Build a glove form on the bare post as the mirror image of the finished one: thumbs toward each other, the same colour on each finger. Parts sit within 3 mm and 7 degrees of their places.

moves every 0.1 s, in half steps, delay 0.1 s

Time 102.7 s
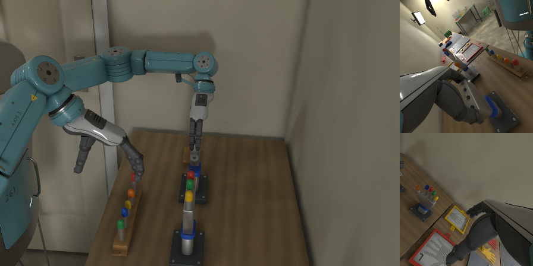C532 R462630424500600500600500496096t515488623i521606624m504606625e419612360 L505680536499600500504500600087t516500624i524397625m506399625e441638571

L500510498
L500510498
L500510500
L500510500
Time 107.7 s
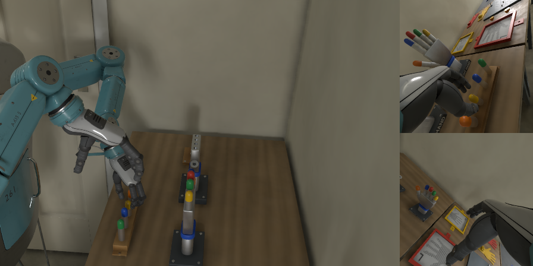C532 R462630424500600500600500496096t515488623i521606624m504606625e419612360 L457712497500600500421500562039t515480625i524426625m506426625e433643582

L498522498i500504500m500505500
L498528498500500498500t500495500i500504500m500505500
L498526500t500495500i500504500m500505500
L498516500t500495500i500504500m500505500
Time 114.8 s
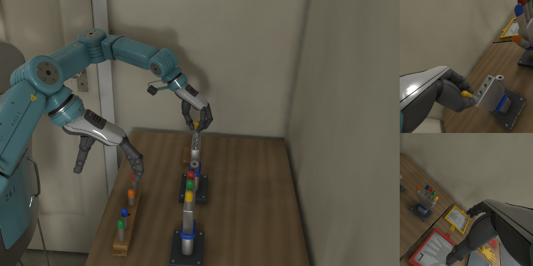C532 R462630424500600500600500496096t515488623i521606624m504606625e419612360 L505675543507600501406506534009t515466624i524444625m506439625e419632592

L500496500t500501500i500498500m500498500
L500492500t500502500i500498500m500498500
L500488498t500502500i500497500m500498500
L498482492t500507500i500491500m500494500
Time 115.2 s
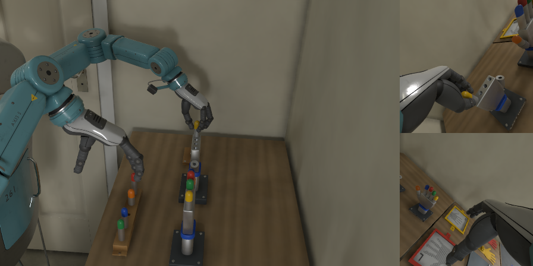C532 R462630424500600500600500496096t515488623i521606624m504606625e419612360 L505674543507600501406506534014t515468624i524442625m506437625e419632592

L492478480t500512500i500486500m500489500
L482486454500502500500t500510500i500487500m500491500e508484490
L472498428e512480486
L461508410500504502500e520482480
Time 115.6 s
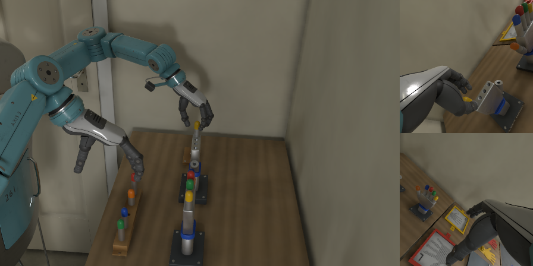C532 R462630424500600500600500496096t515488623i521606624m504606625e419612360 L503671538507600501406506535035t515478624i524429625m506427625e420630591

L455512402e526486476
L451516400500502502500e530482470
L447520402498502502500e530482468
L443524404
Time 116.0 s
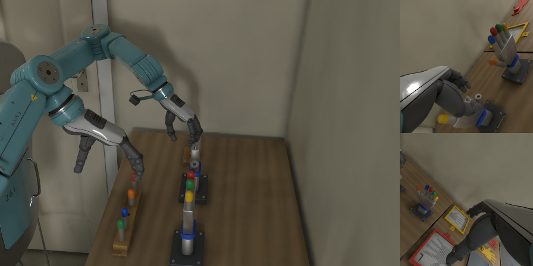C532 R462630424500600500600500496096t515488623i521606624m504606625e419612360 L494673518506600501407505536039t515480624i524426625m506426625e425626586

L441526408500502504500
L437528412500500504500
L433534418
L430544426498498504500e538494446
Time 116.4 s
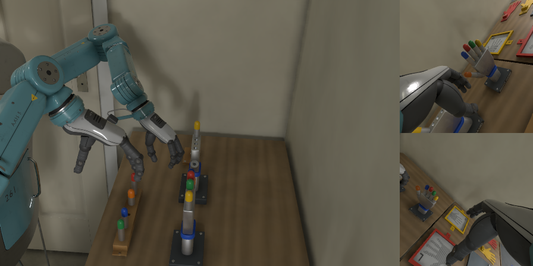C532 R462630424500600500600500496096t515488623i521606624m504606625e419612360 L481679498504600501407504537039t515480624i524426625m506426625e433623576

L430550432
L432558434500498504500
L438564436500496504500
L448570440498496504500
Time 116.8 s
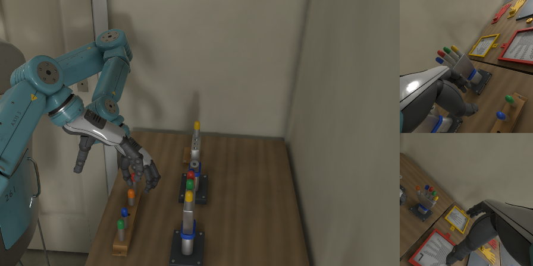C532 R462630424500600500600500496096t515488623i521606624m504606625e419612360 L466689483502600501407502536039t515480624i524426625m506426625e442624563

L458572446e535538424
L476564466
L490548486
L498526498
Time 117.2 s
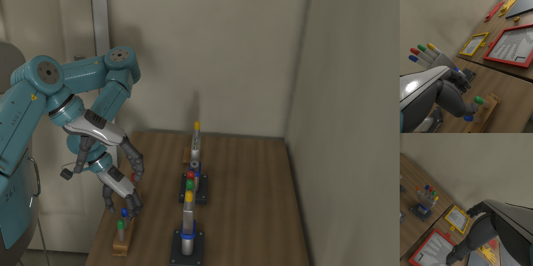C532 R462630424500600500600500496096t515488623i521606624m504606625e419612360 L457704472500600500406500534039t515480624i524426625m506426625e450631548

L500508500
hold
hold
L500512500500500502500t500495500i500505500m500505500
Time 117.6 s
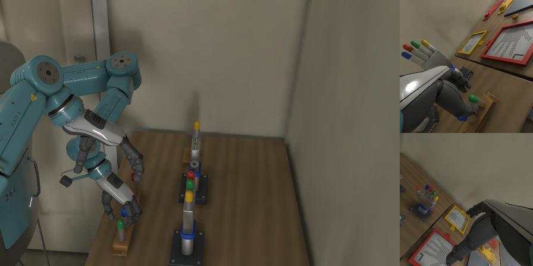C532 R462630424500600500600500496096t515488623i521606624m504606625e419612360 L456707471500600500406501534039t515480624i524426625m506426625e450634547

L498524500
L498528500t500495500i500505500m500505500
L500526500t500496500i500506500m500505500
L500516500t500496500m500505500
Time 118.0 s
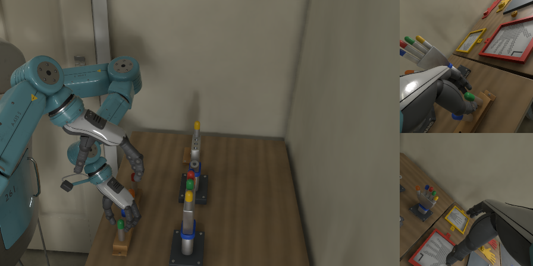C532 R462630424500600500600500496096t515488623i521606624m504606625e419612360 L456712471500600500406500534029t515475624i524431625m506431625e451637547

Lt500496500i499506500m500505500
Lt500496500i499506500m500505500
Lt500496500i500506500m500505500
Lt500496500i500506500m500505500
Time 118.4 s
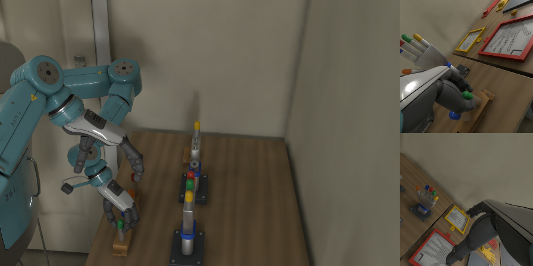C532 R462630424500600500600500496096t515488623i521606624m504606625e419612360 L456713471500600500406500534017t515470624i524439626m506438626e451639546

Lt500496500i500506500m500506500
Lt500501500i500506500m500501500
Lt500497499i500502499m500502499
Lt500491498i499502499m500503498
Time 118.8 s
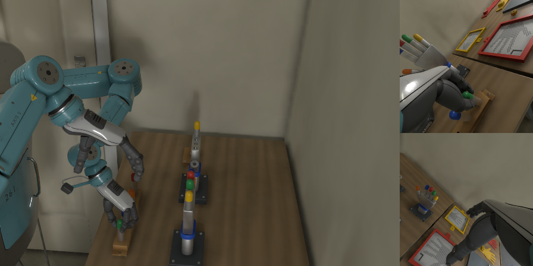C532 R462630424500600500600500496096t515488623i521606624m504606625e419612360 L456713471500600500406500534013t515470625i524444626m506441626e451638546

Lt501486496i499503498m500506497
Lt501489497m500505498
Lt501491497
L500498500
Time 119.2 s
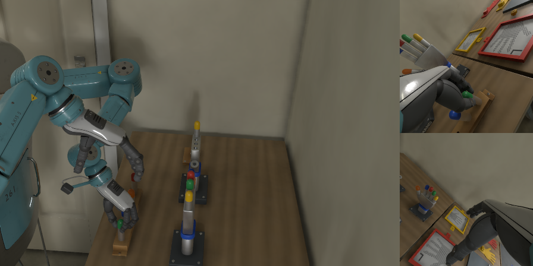C532 R462630424500600500600500496096t515488623i521606624m504606625e419612360 L456713471500600500406500534010t515467624i524444625m506441626e451639546

L500484500
L502468500
L506456506e492462512
L514448516
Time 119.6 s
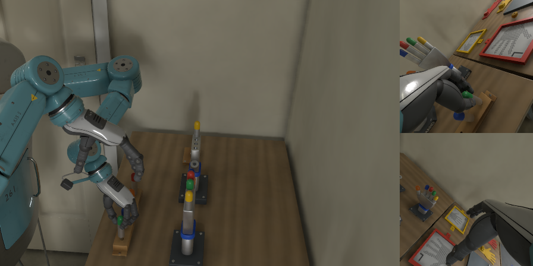C532 R462630424500600500600500496096t515488623i521606624m504606625e419612360 L456709472500600500406500534010t516468624i524444625m506441626e451637547

L526434532t501489497i499505498m500506497
L536420546t501488497m500507497
L544420560t501487496i498506498
L550426568e451466576
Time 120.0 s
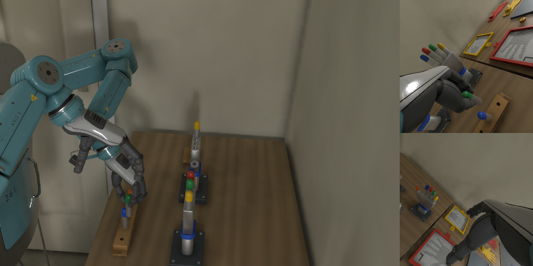C532 R462630424500600500600500496096t515488623i521606624m504606625e419612360 L463694479500600500406500534010t516467624i524444625m507441626e446627557

L555436576e446474574
L557444582i499506498
L559450584
L561450584
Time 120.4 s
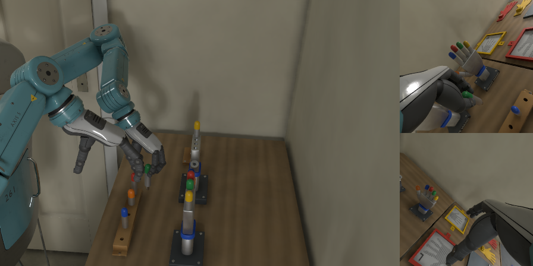C532 R462630424500600500600500496096t515488623i521606624m504606625e419612360 L474681496499600499406500534010t516467624i524444625m507441626e435622574

L561454584
L563456586
L563458586e472502526
L565458584e480502518
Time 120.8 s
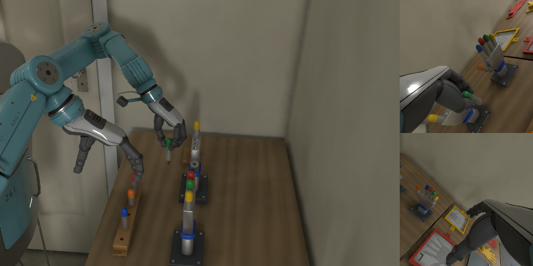C532 R462630424500600500600500496096t515488623i521606624m504606625e419612360 L488671514499600499406500534010t516467624i524444625m507441626e426624584

L563460584502500498500e488500510
L561464580
L552470568
L538484550
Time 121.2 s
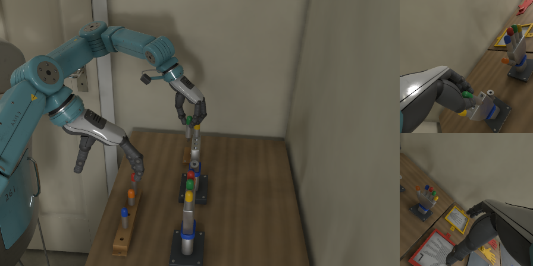C532 R462630424500600500600500496096t515488623i521606624m504606625e419612360 L501662532500600500406500534010t516467624i524444625m507441626e423624587

L524502530
L510514514
L504516504
hold
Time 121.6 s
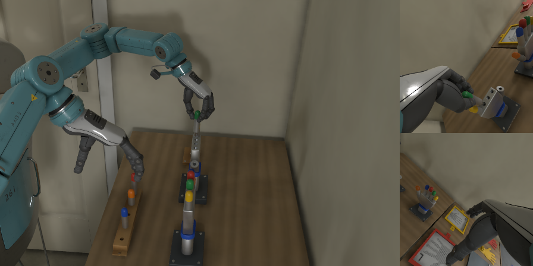C532 R462630424500600500600500496096t515488623i521606624m504606625e419612360 L505663537500600500406500534010t516467624i524444625m507441626e424626587

L500504498
hold
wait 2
L500502500
L498506500500500498500
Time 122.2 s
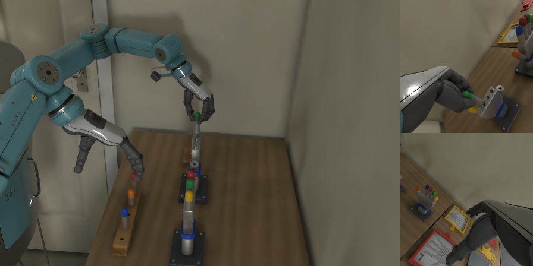C532 R462630424500600500600500496096t515488623i521606624m504606625e419612360 L505664537500600500406500534010t516467624i524444625m507441626e424626587

L498510500
L500512500500500498500
L500512500
L500512500
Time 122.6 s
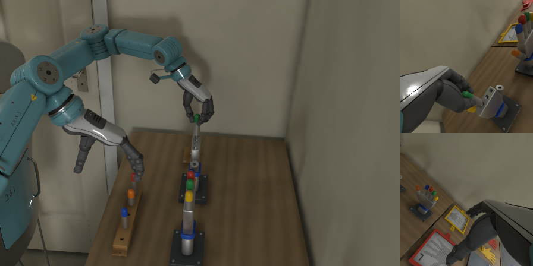C532 R462630424500600500600500496096t515488623i521606624m504606625e419612360 L505666537501600500406501534010t516467624i524444625m507441626e423627588

L500512500
L498512500502500498500
L498510500
L498510500
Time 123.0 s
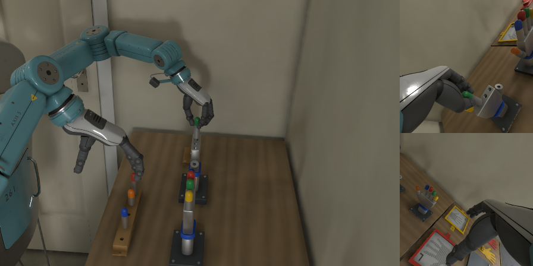C532 R462630424500600500600500496096t515488623i521606624m504606625e419612360 L505669537502600501406502534010t516467624i524444625m507441626e423628588

L500512498
L500512498
hold
hold
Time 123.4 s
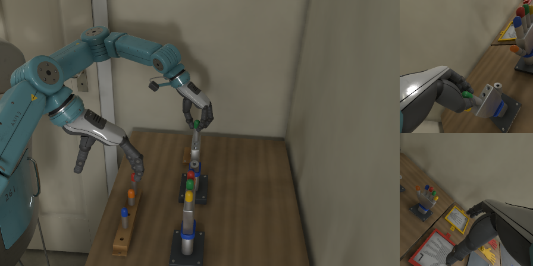C532 R462630424500600500600500496096t515488623i521606624m504606625e419612360 L505671537503600501406502534010t516467624i524444625m507441626e423629588

L500504502500500500500
hold
Lt501491497i499504498m499506497
L500502500t500497499i500501499m500502499
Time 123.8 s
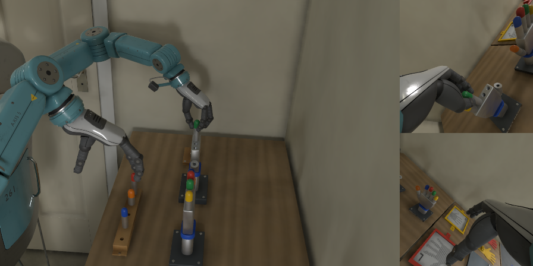C532 R462630424500600500600500496096t515488623i521606624m504606625e419612360 L505671537503600501406503534010t516467624i524444625m506441625e423629589

L500498500t500501500i500499500m500499500
L500496500t500501500i500499500m500498500
L500496500t500502500i500498500m500498500
L500492500t500502500i500497500m500498500
L498486500t500505500i500493500m500494500
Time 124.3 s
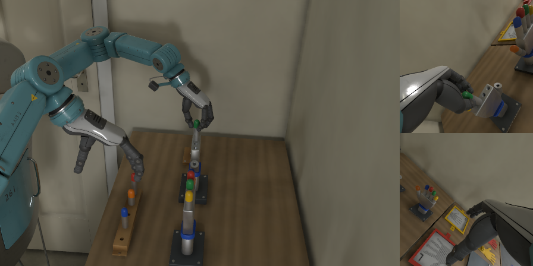C532 R462630424500600500600500496096t515488623i521606624m504606625e419612360 L505670537503600501406502534014t515469624i524442625m506439626e423629589

L496472496500506500500t500510500i500487500m500489500e496486498
L490458492500514500500t500510500i500487500m500489500e498482496
L472458484500528500500t500506500e490490504
L450474476500540502500e484500512
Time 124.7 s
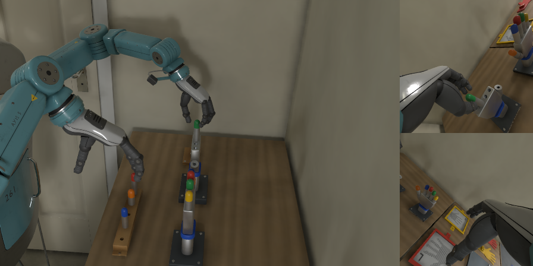C532 R462630424500600500600500496096t515488623i521606624m504606625e419612360 L504665536503600501408502539033t515478624i524430625m506429626e422627588

L430508472500538502500e476516522
L418536469500528502500e466524530
L416558471500518502500e464528530
L418566475498510502500e464526526
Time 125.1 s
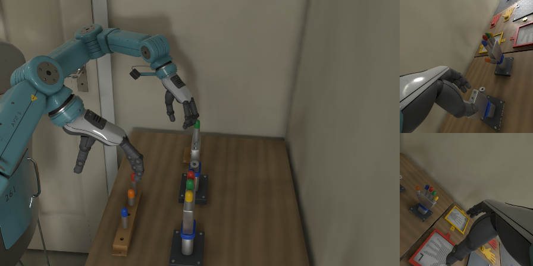C532 R462630424500600500600500496096t515488623i521606624m504606625e419612360 L490665531502600501421501561039t515480624i524426625m506426626e417629593

L422574479498504504500
L424578479
L428582480500498502500
L432582480500496502500
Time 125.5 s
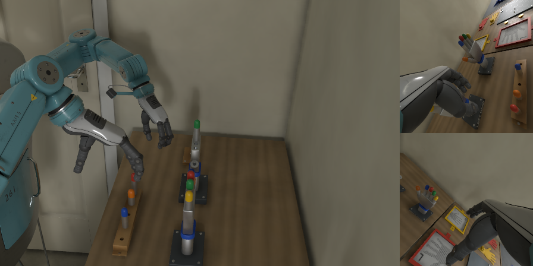C532 R462630424500600500600500496096t515488623i521606624m504606625e419612360 L473681525501600500423501564039t515480624i524426625m506426626e409635598

L440586484500494502500
L452584486
L472568492
L488550498
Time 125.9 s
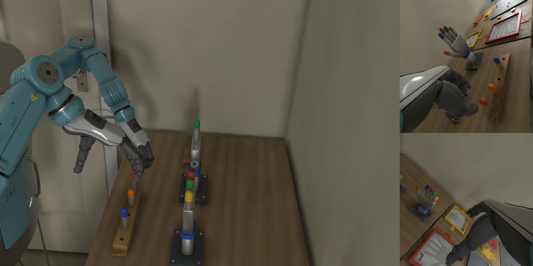C532 R462630424500600500600500496096t515488623i521606624m504606625e419612360 L460699522500600500421500562039t515480624i524426625m506426626e406642601

L498526500
L500508500
hold
L500500500
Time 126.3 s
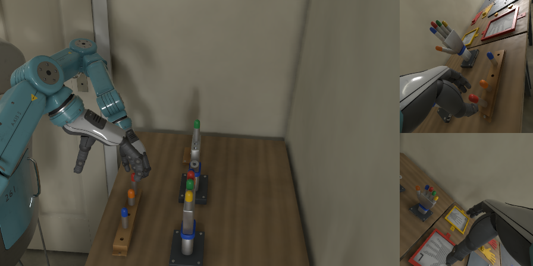C532 R462630424500600500600500496096t515488623i521606624m504606625e419612360 L458705522500600500421500562039t515480624i524426625m506426626e406644601

L500502500t500497500i500502500m500504499
L500512498t500495500i500505500m500506499e504496500
L498522498t500495500m500505500
L500526498t500496500i500505500m500504500
L500526500500500502500t500496500i500505500m500504500
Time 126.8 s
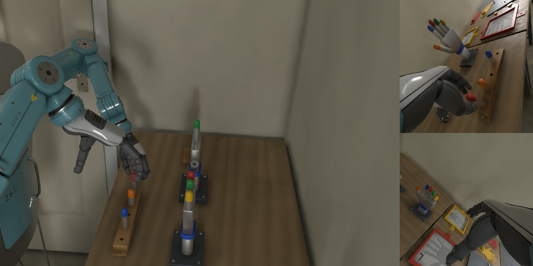C532 R462630424500600500600500496096t515488623i521606624m504606625e419612360 L458708521500600500421500562030t515476624i524431625m506431625e407644600

L500516500m500505500
L500506500t500496500i500505500m500504500
Lt500496500i500505500m500505500
Lt500496500i500505500m500505500
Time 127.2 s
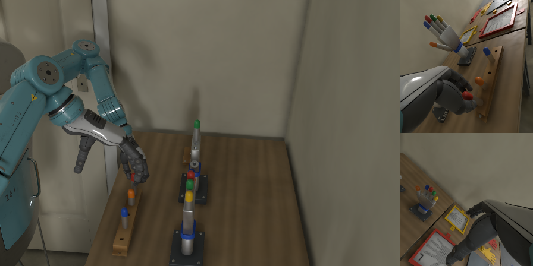C532 R462630424500600500600500496096t515488623i521606624m504606625e419612360 L458711521499600500421499562020t515472624i524436625m506436625e408645600

Lt500496500i499505500m500505500
Lt500496500i499505500m500505500
Lt499501500i500505500m500499500
Li500505500m500499500
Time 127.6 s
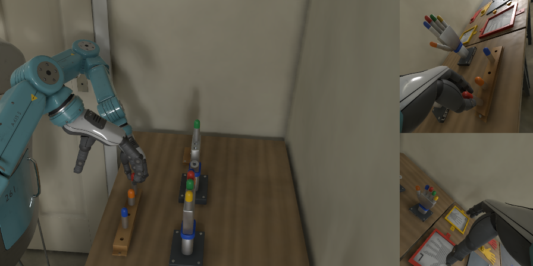C532 R462630424500600500600500496096t515488623i521606624m504606625e419612360 L458711521499600500421499562013t516470625i524443626m506441626e408645600

Lt500496499i500501500m500503499
Lt501489497i499502498m500506498
Li499501499
Lt501490497i499502498
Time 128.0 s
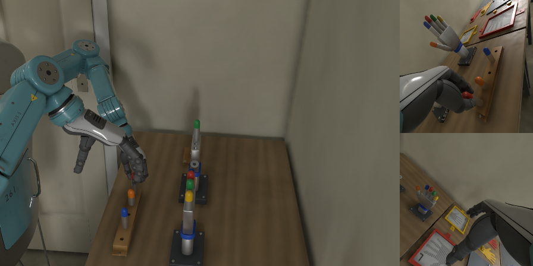C532 R462630424500600500600500496096t515488623i521606624m504606625e419612360 L458711521499600500421499562011t515468624i524444625m507441625e408645600

L500498500t501490498i499504499m499505498
L500486500m499506498
L500470500
L502456500t501490497
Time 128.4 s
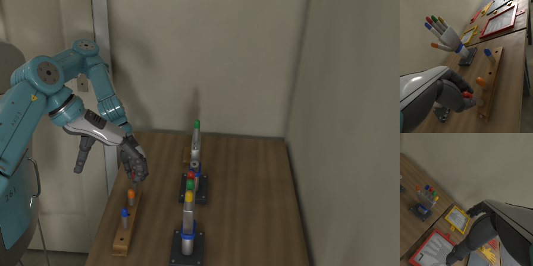C532 R462630424500600500600500496096t515488623i521606624m504606625e419612360 L458709521499600500421499562010t516468624i523444625m506441626e408645600

L510444502t501489497m500507497
L526430504500504500500t501488496i499505498
L542418508500506500500t501487496i499506498
L552412512500506500500e514464492
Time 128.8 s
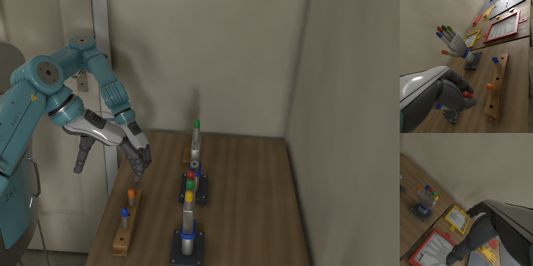C532 R462630424500600500600500496096t515488623i521606624m504606625e419612360 L462696522499600500422500563010t516467624i523444625m506441626e407642600

L558412514500506500500m500508496e518464484
L562416514500506500500e524468484
L564418514e526468482
L568418514500498500500
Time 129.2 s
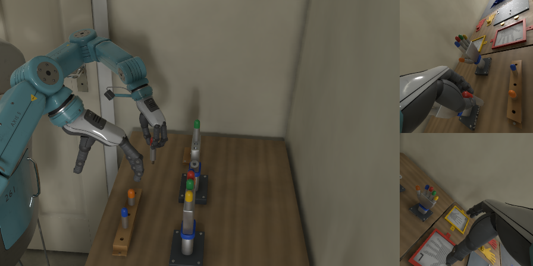C532 R462630424500600500600500496096t515488623i521606624m504606625e419612360 L475678525499600500425500566010t516467624i524444625m507441626e411634598

L568418514500494498500
L572424516500490498500
L576432517500482500500
L574450516502472500500
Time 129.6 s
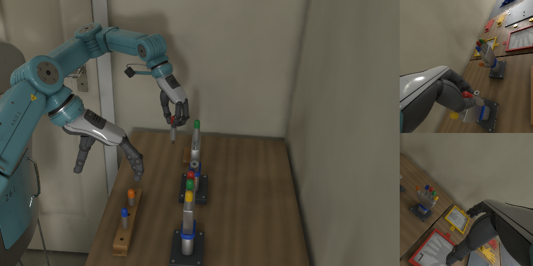C532 R462630424500600500600500496096t515488623i521606624m504606625e419612360 L490661528500600500422500562010t516467624i524444625m507441626e418627592

L568470516502464498500e528468466
L556498514500462498500
L538520510500466498500
L520532504500478498500
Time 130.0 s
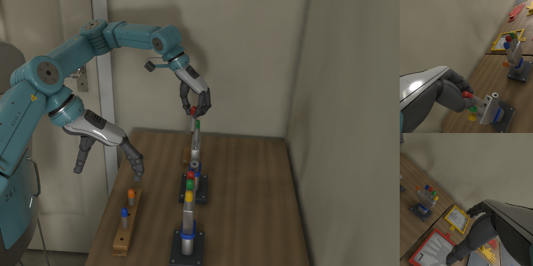C532 R462630424500600500600500496096t515488623i521606624m504606625e419612360 L503656531499600500409500541010t516467624i524444625m507441626e424622585

L508530502
L500520500500498500500
L498510500
L500504500
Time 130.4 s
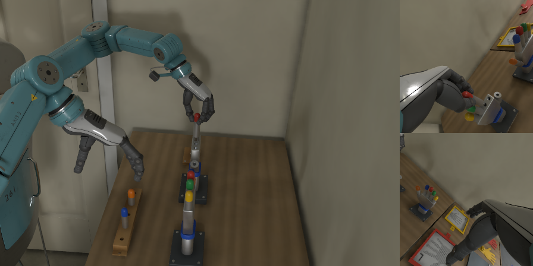C532 R462630424500600500600500496096t515488623i521606624m504606625e419612360 L505662531500600500406500534010t516467624i524444625m507441626e426623584

hold
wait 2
L500502500
L500506500502500498500
L502510500
